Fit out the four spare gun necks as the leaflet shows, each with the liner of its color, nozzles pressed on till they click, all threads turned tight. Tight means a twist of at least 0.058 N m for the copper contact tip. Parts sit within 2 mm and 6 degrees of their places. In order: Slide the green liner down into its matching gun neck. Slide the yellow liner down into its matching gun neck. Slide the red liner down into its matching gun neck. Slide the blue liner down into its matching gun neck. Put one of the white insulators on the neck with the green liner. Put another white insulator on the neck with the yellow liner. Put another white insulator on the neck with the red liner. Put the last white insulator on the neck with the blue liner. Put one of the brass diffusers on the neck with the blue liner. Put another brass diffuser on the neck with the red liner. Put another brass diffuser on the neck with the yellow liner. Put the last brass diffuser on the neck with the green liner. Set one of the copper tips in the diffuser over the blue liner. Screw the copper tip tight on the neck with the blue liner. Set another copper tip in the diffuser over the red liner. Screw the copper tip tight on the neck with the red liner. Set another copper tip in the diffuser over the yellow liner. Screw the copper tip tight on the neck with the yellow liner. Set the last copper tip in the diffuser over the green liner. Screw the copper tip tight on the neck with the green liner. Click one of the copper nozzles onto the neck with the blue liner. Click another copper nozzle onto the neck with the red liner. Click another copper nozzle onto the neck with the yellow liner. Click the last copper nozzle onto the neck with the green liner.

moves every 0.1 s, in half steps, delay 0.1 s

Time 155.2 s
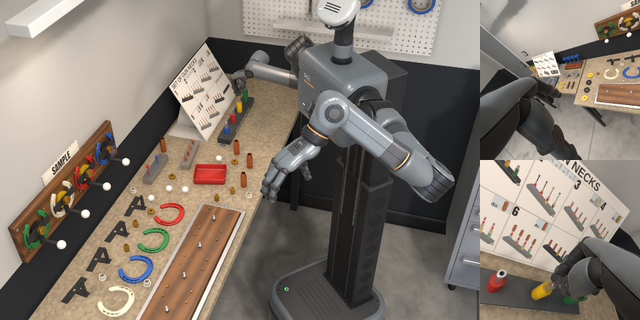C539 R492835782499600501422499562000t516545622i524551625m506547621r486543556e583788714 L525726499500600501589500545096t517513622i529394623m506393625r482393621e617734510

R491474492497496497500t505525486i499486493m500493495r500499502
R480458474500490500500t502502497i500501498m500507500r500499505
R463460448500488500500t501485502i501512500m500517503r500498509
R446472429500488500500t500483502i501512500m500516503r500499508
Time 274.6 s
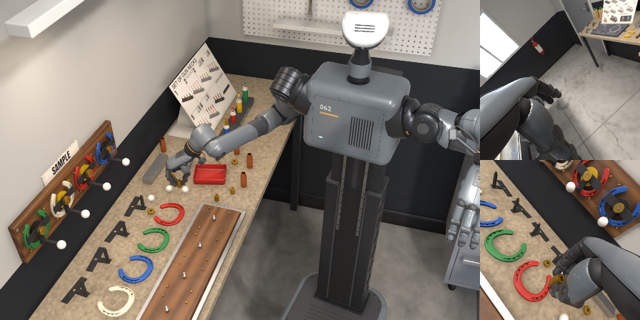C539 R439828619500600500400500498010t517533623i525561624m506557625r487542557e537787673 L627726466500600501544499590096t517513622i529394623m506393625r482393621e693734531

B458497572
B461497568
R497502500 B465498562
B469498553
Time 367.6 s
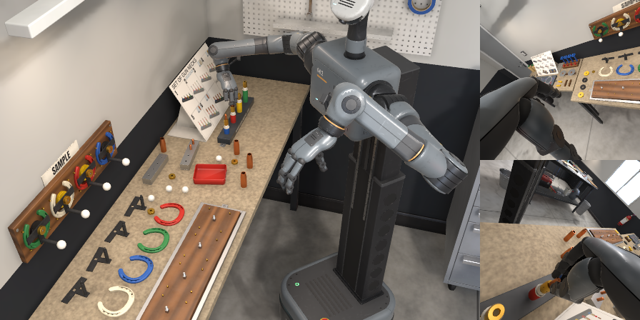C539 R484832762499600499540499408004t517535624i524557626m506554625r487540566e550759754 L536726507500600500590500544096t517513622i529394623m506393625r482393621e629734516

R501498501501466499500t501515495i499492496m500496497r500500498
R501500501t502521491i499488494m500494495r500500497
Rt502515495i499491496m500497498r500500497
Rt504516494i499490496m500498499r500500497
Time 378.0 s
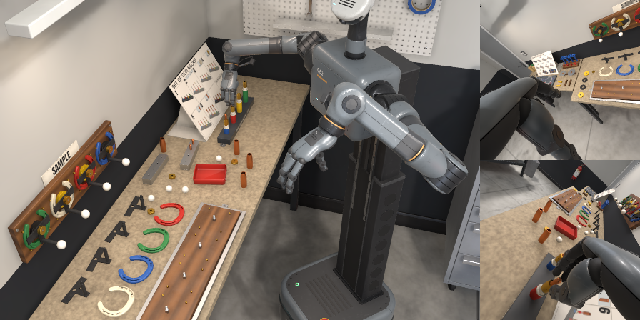C539 R485832762500600500482500402012t516532623i525561625m506560625r487540566e564761755 L536726507500600500590500544096t517513622i529394623m506393625r482393621e629734516

R499496499499398499500t500503500i500495500m500495500
R500496500499398499500t500503501i499494500m500495500e426468498
R499496501499422499500t500504501i500499500m500495500
R500496503499462499500t501506498i500495498m500497498e473480500
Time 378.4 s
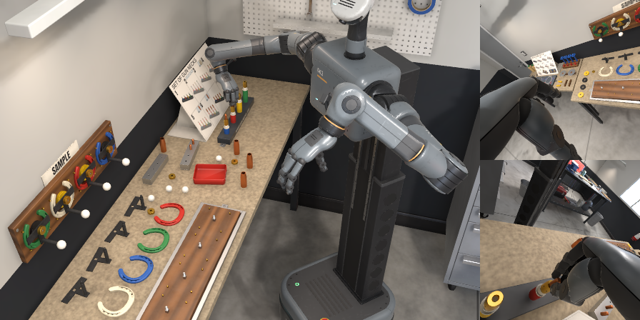C539 R484832762500600499555500417005t517534624i524556625m506554625r487540566e547757754 L536726507500600500590500544096t517513622i529394623m506393625r482393621e629734516

Rt502513495i499491496m500495497r500500498
Rt502518492i499487495m500494496r500500497
Rt502515494i499490496m500496498r500500497
Rt502512496i499489496r500500497
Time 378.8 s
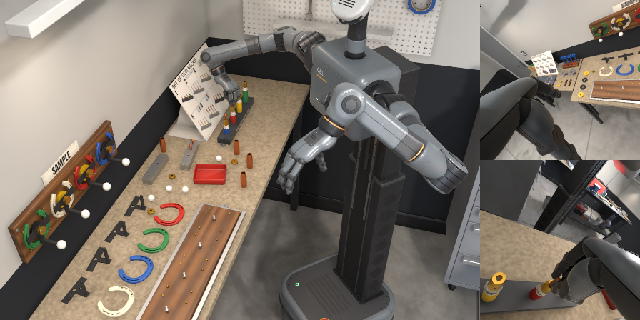C539 R484832762500600499568499427000t516537623i524556625m506549622r487540564e543755754 L536726507500600500590500544096t517513622i529394623m506393625r482393621e629734516

Rt503512496m500499500r500500497
R503496500r500500497
R503496500r500500497
hold
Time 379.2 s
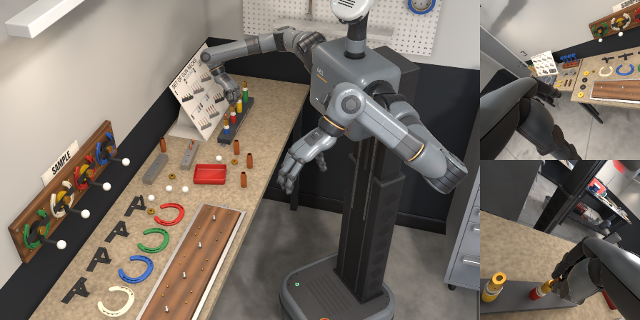C539 R484832762500600499568499427000t516537623i524556625m506548622r487540561e543755754 L536726507500600500590500544096t517513622i529394623m506393625r482393621e629734516

Rr500501498
Ri499489496
R503496500501506499500r500501499
R503496500501540499500t503515495i499488496r500501499
R503496500501580501500t504517494i499487495m500498499r500501499
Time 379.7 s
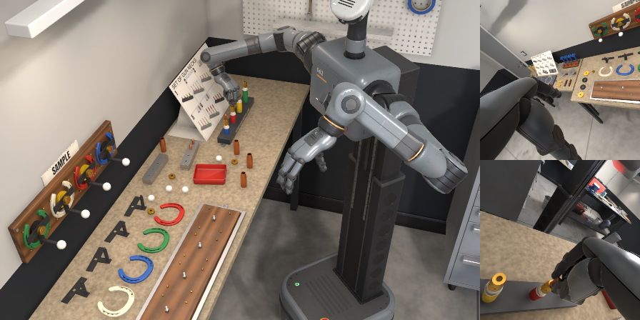C539 R484832762501600499567499426000t516537623i524556625m506548622r487541558e543755754 L536726507500600500590500544096t517513622i529394623m506393625r482393621e629734516

R503496500501598501500t504515494i499488495m500499499r500501499
R503496500500600500500t505517494i499487495m500498499r500501499e577502510
R501498499500600500500t505519493m500497499
R503498497501600501500
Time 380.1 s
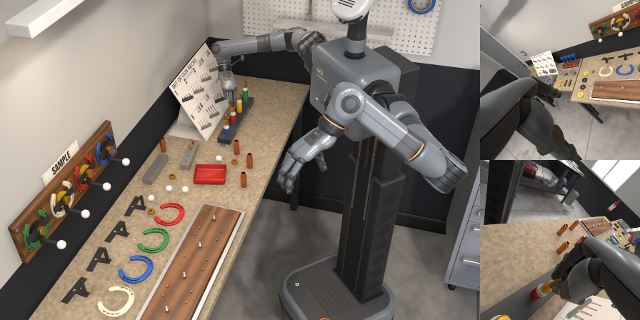C539 R484832762501600499506499400000t515538623i524555625m506548622r486542557e556756756 L536726507500600500590500544096t517513622i529394623m506393625r482393621e629734516

R503498497501600501500i499485494e598496497
R503498497501600501500t506519493
R501500496501600501500e596524471
R500500497501600501500e595570443
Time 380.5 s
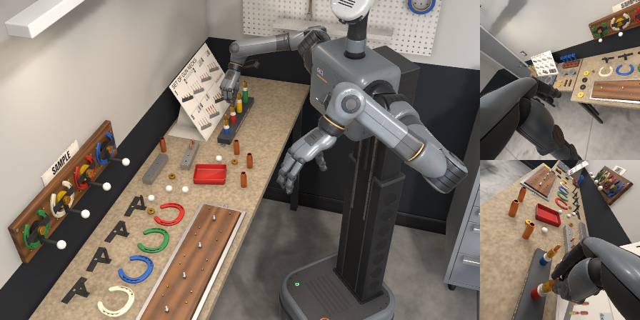C539 R485832762501600499436500423000t515538623i524555625m506546622r486543556e576755755 L536726507500600500590500544096t517513622i529394623m506393625r482393621e629734516

R500500497501602501500e581588425
R499498499503602503500e561578423
R499498499503600503500
R497498500501600501500e513588412
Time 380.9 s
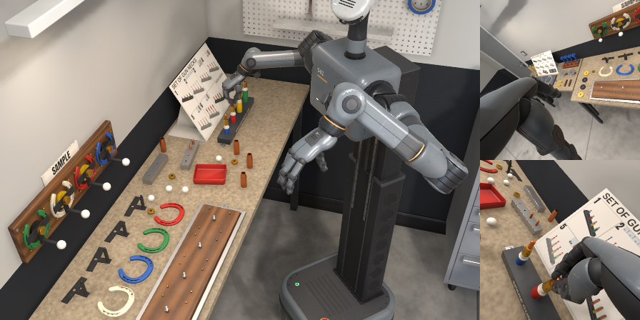C539 R485832762501600498401500489000t515539623i524555625m506546622r486543556e593771742 L536726507500600500590500544096t517513622i529394623m506393625r482393621e629734516

R497496500501602501500
R497496500503602500500e466580415
R497496500503600500500e450562436
R499496501503600500500t507519493i499484494e440546462
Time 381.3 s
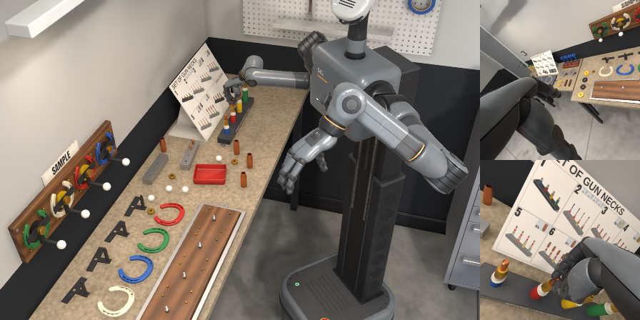C539 R485833762499600498420501560000t515538623i524555625m506546622r486543556e592789723 L536726507500600500590500544096t517513622i529394623m506393625r482393621e629734516

R497496503501602499500
R499496504501600499500e406542464
R500496503503600497500t506521492m500500501
R499496501503596497500t505516494i499489495m500501500
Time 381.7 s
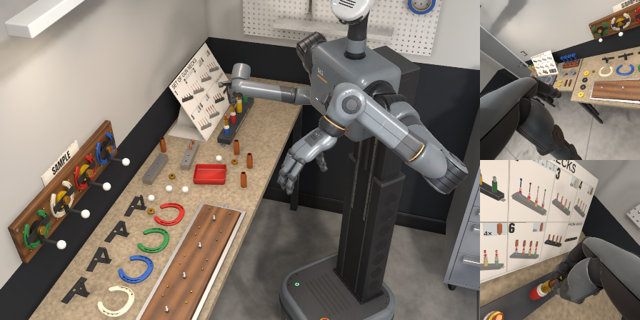C539 R485833761499600499483501599000t516537623i524554625m506545621r486543556e576799713 L536726507500600500590500544096t517513622i529394623m506393625r482393621e629734516

R499496501501574499500t502506499i500496499
R500496503500546497500t500499500i500501500e447502493
R500496503500508497500t500499500i500501500m500501500
R500496503500474500500t500499499i500502499m500502500
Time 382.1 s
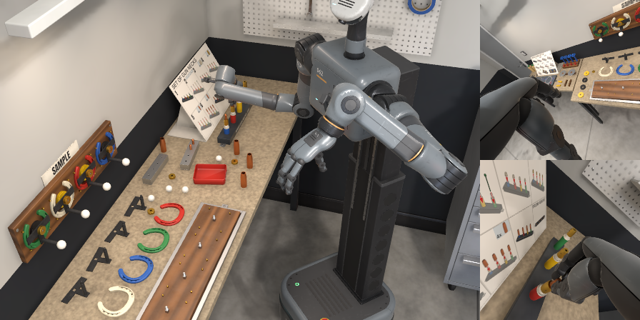C539 R485832761499600500537501593000t515536624i524555626m506546621r486543556e559803707 L536726506500600500590500544096t517513622i529394623m506393625r482393621e629734516

R500498503500438500500t501499499i500502499m500503500
R499500501499410499500t501496500i501507500m500510502r500499502
R499500499499400499500t501492500i501509500m500519503r500499505e603466545
R499500499497398500500t501493500i501506500m500520503r500498506
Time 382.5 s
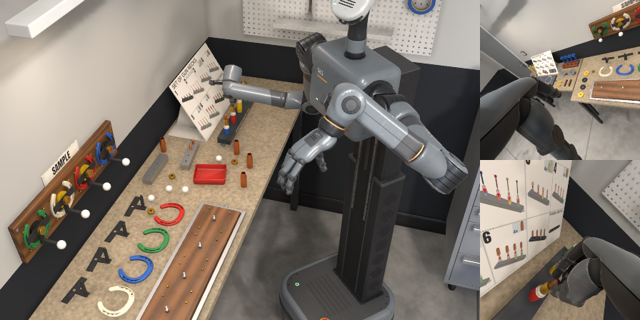C539 R485832762500600500498500600005t516532623i525559625m506549621r486542557e571801711 L536726506500600501590500544096t517513622i529394623m506393625r482393621e629734516

R500502500497396500500t501498500m500509502r500498506
R501502499499396501500t500502500m500501501r500499505e580432567
R500500497499396501500t500503500r500500504
R500500497497396500500
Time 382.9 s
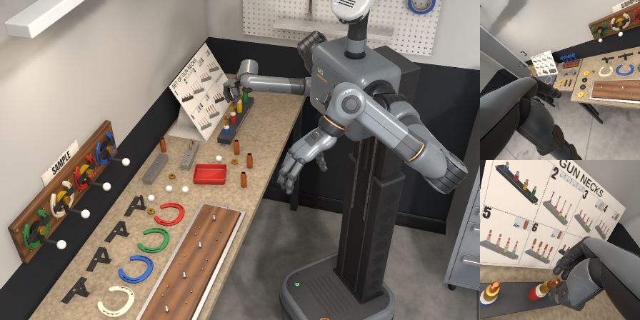C539 R485832762500600500430500571021t517528624i525565625m506566625r487540564e590789724 L536726507500600500590500544096t517513622i529394623m506393625r482393621e629734516

R501500499497400500500
R501502499497406500500
R501504499497408500500e471400579
R501502501497408500500e453434558
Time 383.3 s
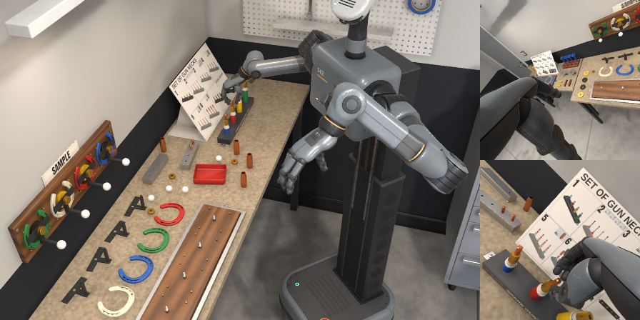C539 R485832762500600499400500506019t517529624i525565625m506564625r487540566e595767743 L536726507500600500590500544096t517513622i529394623m506393625r482393621e629734516

R499498501497404500500e442492528
R499496499497400500500
R497496497496398502500
R497496500497396500500i500499500
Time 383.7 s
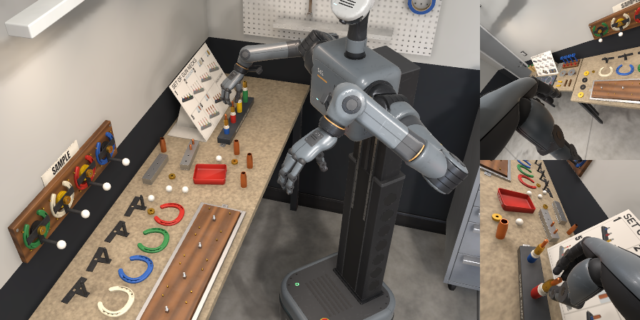C539 R485833762501600500420500440019t517529624i525565625m506564625r487540567e583761751 L536726507500600500590500544096t517513622i529394623m506393625r482393621e629734516

R499496499497396500500t500504500i499494500m500495500
R499496499497398500500
R497498500497398500500t500505500i499494500m500495500
R497496500497396500500t500504500i499494500m500495500
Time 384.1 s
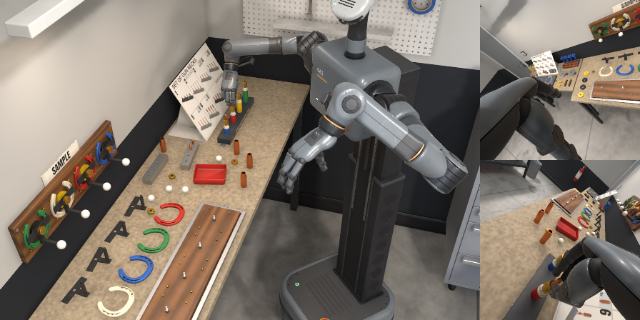C539 R485832762500600499484499401012t517532624i525560625m506561625r487540567e563761754 L536726507500600500590500544096t517513622i529394623m506393625r482393621e629734516

R500496500499398499500t500504500i499494500m500495500
R500496500500398500500t500504500i499494499m500495500e429464501
R497496500500424500500t500501500i500497499
R499498501499466499500t501508497i500494498m500497498r500500499
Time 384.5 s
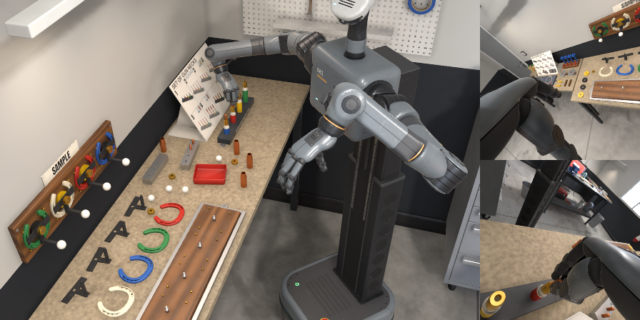C539 R485832762500600500557500418003t517535624i524555625m506555625r487540567e547757754 L536726507500600500590500544096t517513622i529394623m506393625r482393621e629734516

R500498500t501516494i499490496m500494496r500500497
Rt502521492i499488495m500492495
Rt501513495i499492497m500495497r500500497
Rr500500497
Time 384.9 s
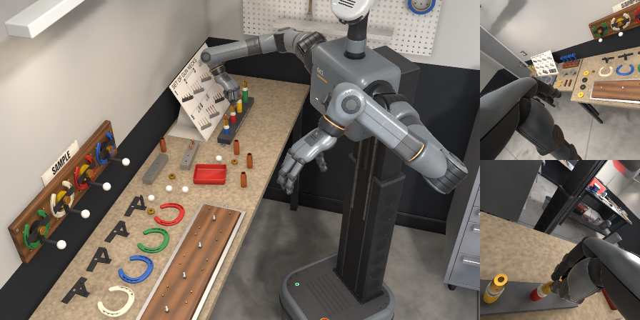C539 R485832762501600499568499427000t517538623i524553625m506554624r487540564e544756754 L536726507500600500590500544096t517513622i529394623m506393625r482393621e629734516

Rr500500497
R500498497r500500497
hold
Rr500501497
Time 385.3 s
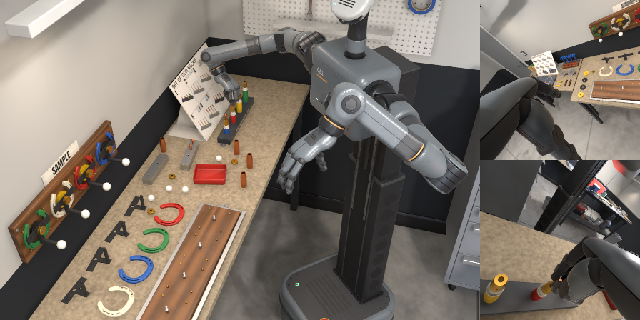C539 R485832762501600499568499427000t517538623i524553625m506554624r487540560e544756754 L536726507500600500590500544096t517513622i529394623m506393625r482393621e629734516

hold
hold
R500498497501540501500t501515494i499491496m500494497r500501499
R500498497501584501500t503523490i499487494m500490495e544502511
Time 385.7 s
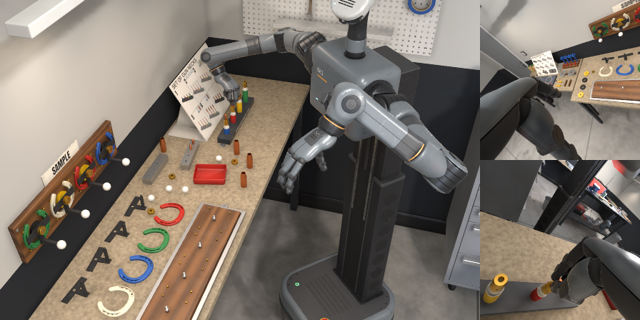C539 R485832762501600499565499424000t517538623i524553625m506554624r487541557e544756754 L536726507500600500590500544096t517513622i529394623m506393625r482393621e629734516

R500498497500600500500t503526488i499485493m500489494r500501499
R500498497500600500500t504528487m500488493
R500498497501600501500
R498498496501600501500e595498502
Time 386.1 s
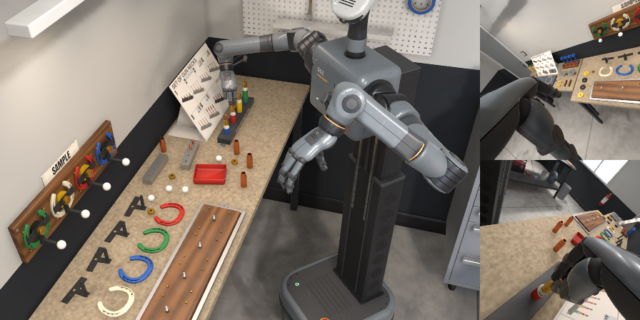C539 R485832762501600499497499400000t517538623i524552624m506554624r486543556e556757756 L536726507500600500590500544096t517513622i529394623m506393625r482393621e629734516

R498498496500600500500
R497500497500600500500
R497500497501600499500e595526470
R497500497501600499500e589564446
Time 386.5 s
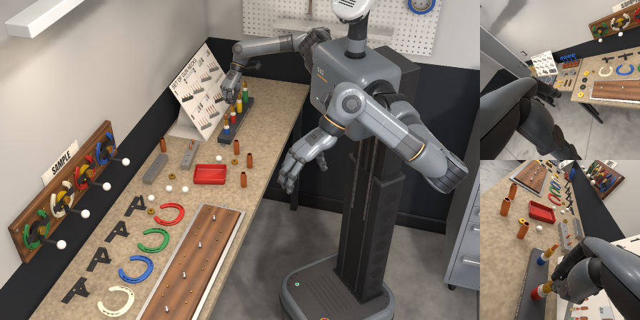C539 R485832762500600499429499430000t516538623i524552624m506554624r486543556e577757755 L536726507500600500590500544096t517513622i529394623m506393625r482393621e629734516

R497502500501602499500e575562441
R496500499503600500500
R494500500501600501500e538568432
R494498503500602503500
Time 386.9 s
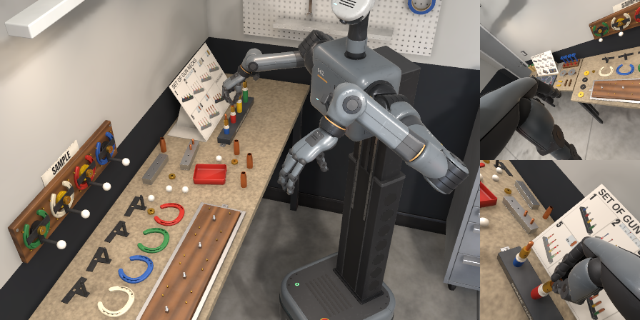C539 R485832761500600500400500497000t514538622i524550624m506555624r486543556e593768743 L537726506500600500590500544096t517513622i529394623m506393625r482393621e629734516

R494498503500602500500
R496498504501602499500e463586418
R496498504501602499500
R497496506501602499500e431558445
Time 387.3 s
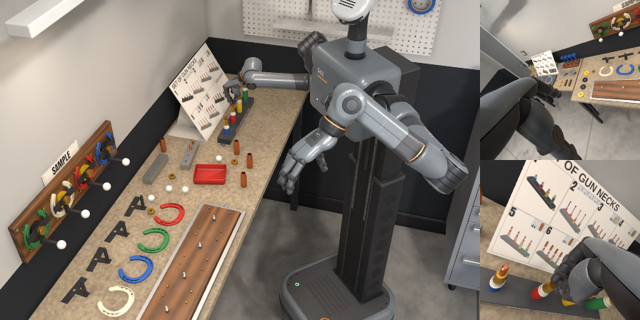C539 R485833761499600499426500567000t511539622i523546622m506555624r486543556e592788724 L536726506500600500590500544096t517513622i529394623m506393625r482393621e629734516

R499496507500602500500e425538475
R499496507500602500500 L500500503
R500494506500602497500e397534468
R502494504500596497500i500497499 L501498501
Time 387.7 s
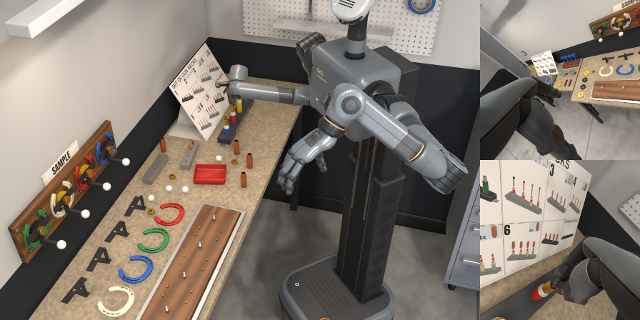C539 R484833761499600500492500600000t508541621i523542620m506555624r486543556e577799715 L536726506500600500590500544096t517513622i529394623m506393625r482393621e629734516

R502494504500574497500t512524489i500497498
R503494503499550499500e438510476
R503494503500526500500
Rt513524490i500498500m500488494
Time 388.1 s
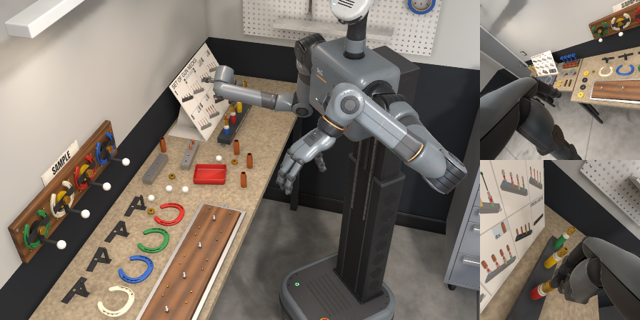C539 R484833761499600499540501592000t508543620i523538618m506552623r486543556e559803708 L536726506500600500590500544096t517513622i529394623m506393625r482393621e629734516

L503498503
Rm500487493
Rm500487493
R495498506t509516493i501506502m500492495r500499502
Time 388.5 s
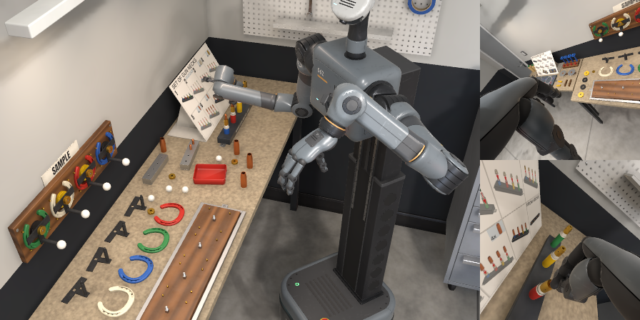C539 R485832761499600500541500591000t509543621i523537618m506553624r486543556e558803707 L536726506500600501590500544096t517513622i529394623m506393625r482393621e629734516

R496496507t507500499i501514504m500503499r500499505
R496496507t507488502i502525506m500510500r500497507
Rt508486503m500510501r500498507
Rt505488503i502527508m500507501r500499505
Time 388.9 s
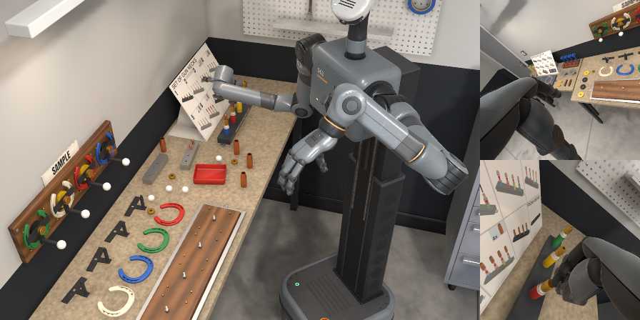C539 R484832761498600500541500591000t512538621i523543618m506560624r487540563e558803707 L536726506500600501590500544096t517513622i529394623m506393625r482393621e629734516

Rt503495501i502524505
Ri501507501
Ri500498500
Ri499494499
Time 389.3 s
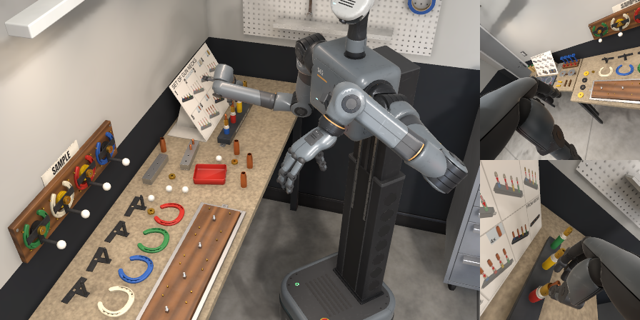C539 R485832762499600500541500591021t517530623i526570625m506564624r487540566e558803708 L536726507500600500590500544096t517513622i529394623m506393625r482393621e628734516

hold
R499500499i500498500
R500500500
R501502501
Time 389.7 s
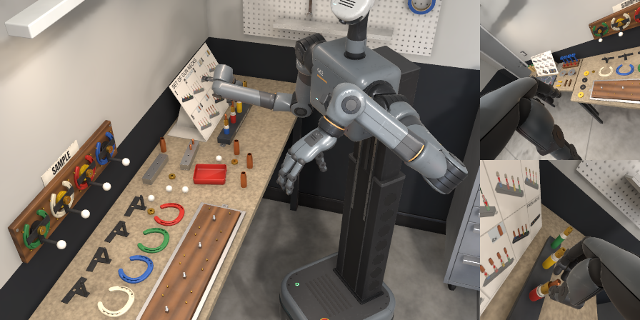C539 R484832762500600500541500591019t517529623i525564625m506564624r487540566e557803708 L536726507500600500590500544096t517513622i529394623m506393625r482393621e629734516

R501504501
R500502500
hold
hold
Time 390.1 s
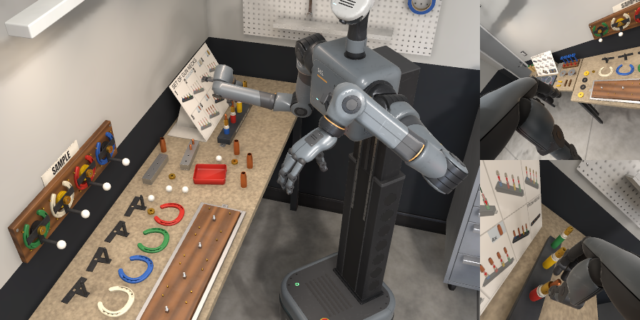C539 R484832762500600500541500591019t517529624i525564625m506564624r487540566e557803708 L536726507500600500590500544096t517513622i529394623m506393625r482393621e629734516

hold
R500500500500484500500
R500500500500464500500
R503500500500434500500
R504500501500410500500
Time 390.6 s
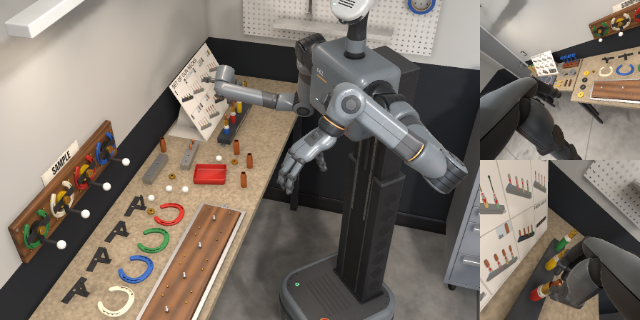C539 R484832762500600500529500596019t517529624i525564625m506564624r487540566e561802709 L536726507500600500590500544096t517513622i529394623m506393625r482393621e629734516

R503500500497398500500e606466544
R501500501497396500500
R499500501499396501500e592440559
R500500500499394501500
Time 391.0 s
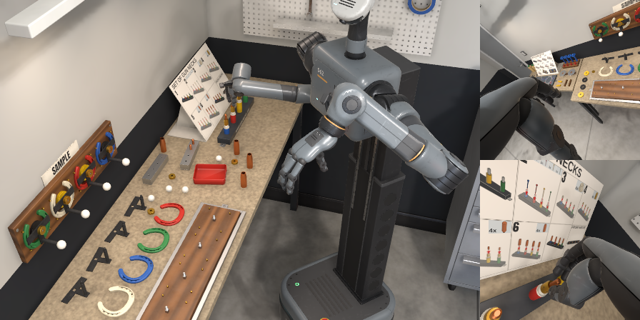C539 R485833762501600499459501591019t517529624i525564625m506564624r487540566e582796717 L537726507500600500590500544096t517513622i529394623m506393625r482393621e629734516

R500500500499394501500
R500500500499396501500
R500500500497402503500
R499500501496410502500
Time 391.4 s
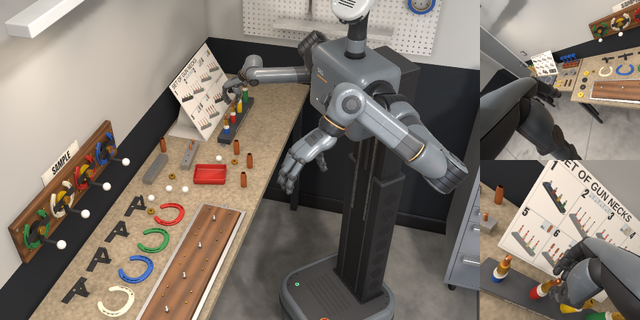C539 R485833762501600500406501535019t517529624i525564625m506564624r487540566e595778734 L536726507500600501590500544096t517513622i529394623m506393625r482393621e629734516

R500500503497412500500e466404577
R500500503499410499500e450442552
R496496502499424501500e452490524
R494494497497458503500
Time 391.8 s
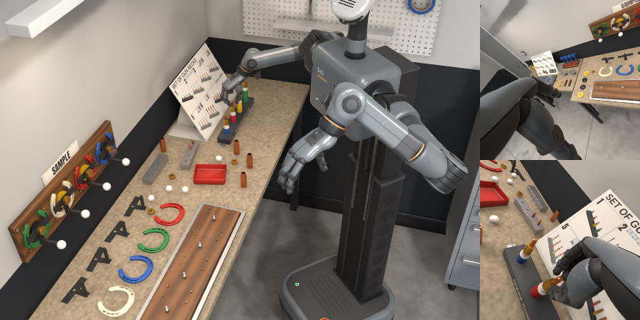C539 R485833762501600500405501468019t517529624i525564625m506564624r487540566e589759750 L536726507500600500590500544096t517513622i529394623m506393625r482393621e629734516

R499496499
hold
hold
hold
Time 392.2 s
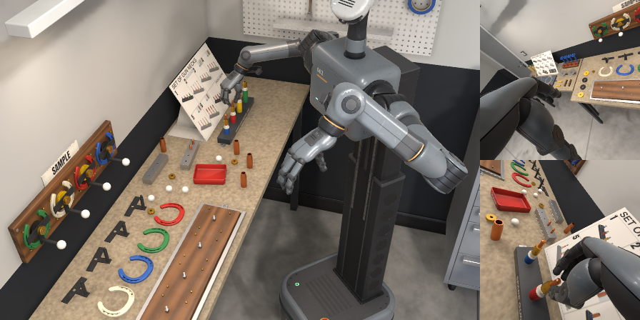C539 R484832762499600499413499451019t517529624i525564625m506564624r487540566e586760751 L536726507500600500590500544096t517513622i529394623m506393625r482393621e629734516

Re500508497
R499498501t499502500i500497500m500498500e501514493
Rt499504500i500495500m500495500e501510496
Rt500505500i499495500
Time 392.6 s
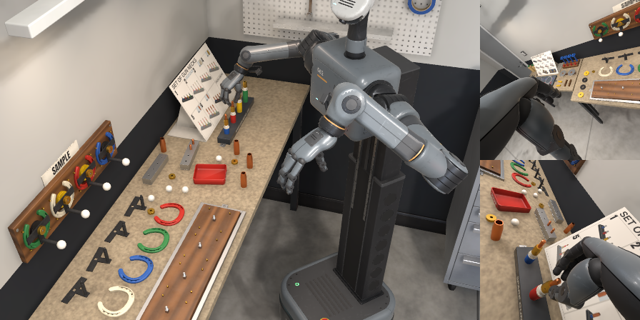C539 R484832762500600499413499452018t517530624i525563625m506564624r487540566e586761750 L536726507500600500590500544096t517513622i529394623m506393625r482393621e629734516

Rt500505500i499494500m500495500
Rt500504500i499494500m500495500
Rt500501500i499494500m500495500
Rt500499500i500499499m500495500
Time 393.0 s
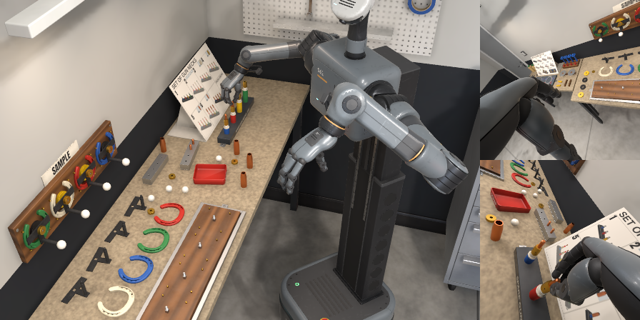C539 R484832762500600499413499452006t517535624i524557625m506557625r487540566e586762750 L536726507500600500590500544096t517513622i529394623m506393625r482393621e629734516

R500500500t500502500i500497499m500499500
Rt501511497i499494498m500498498r500501499
Rt502518494i499490497m500495497r500500497
Rt503522491i499487495m500493496
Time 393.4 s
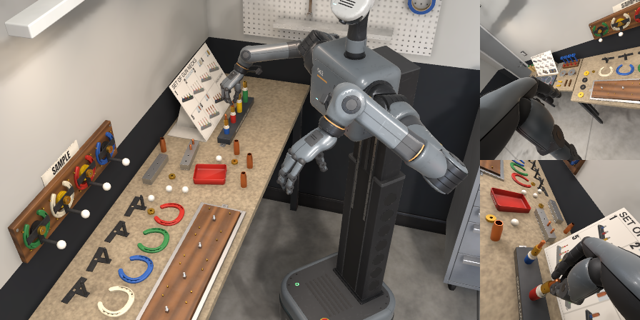C539 R484832762500600499413499452003t516535624i524555625m506553624r487540566e586762750 L536726507500600500590500544096t517513622i529394623m506393625r482393621e629734516

Rt503520492r500500497
Rt503520492i499485494r500500497
Rm500498499r500500497
Rr500500497
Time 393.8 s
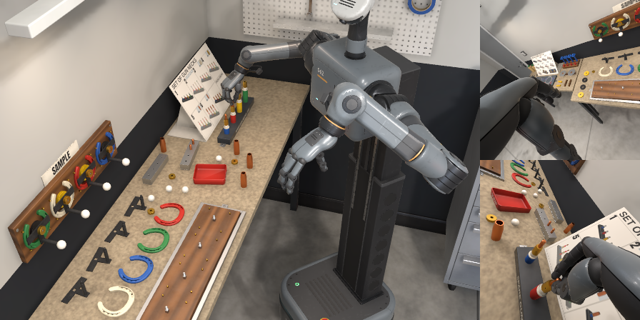C539 R485832762500600499412499452000t516538623i524555625m506549621r487540562e586762750 L536726507500600500590500544096t517513622i529394623m506393625r482393621e629734516

Rr500500497
hold
Rr500501498
hold
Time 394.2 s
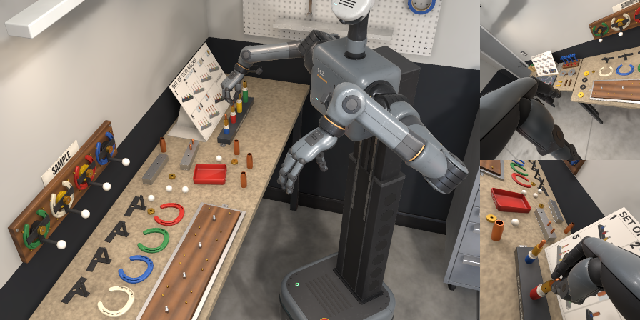C539 R485832762500600499412499452000t516538623i524555625m506549621r487540558e586762750 L536726507500600500590500544096t517513622i529394623m506393625r482393621e629734516

R497500500500506500500t505523490i499484493m500497498r500502499e503508494
R497500500501542499500t506528487i498481491m500494497e527530473
R499500501501580499500t506529487e547544454
R497500500501596501500i498480491m500496498
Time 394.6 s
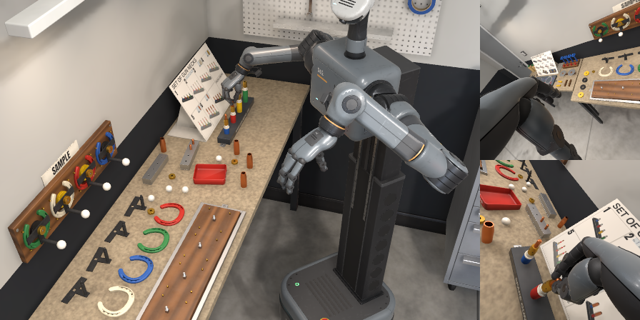C539 R485832762501600499404501471000t515538623i524555625m506546620r487542557e589764748 L536726507500600500590500544096t517513622i529394623m506393625r482393621e629734516

R496500502503600503500t507528487m500498499e527580422
R496500502503602503500
R496500504501604501500t507528487i499483493m500494497
R496500504501606499500e456582420
